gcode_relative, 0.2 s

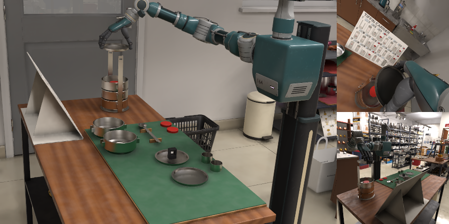R 480 -616 295, 3 -1 -100, 99 -13 3, 96, tips 14 -19 119, 21 113 120, 4 114 120, -12 111 119, -28 108 99. Base. Camera 1129 1318 737, -41 -85 -34, -91 41 5

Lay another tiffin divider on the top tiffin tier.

G91 G1 X0.1 Y1.0 Z-5.4 A1.1 B-0.1 C0.0 S96.0
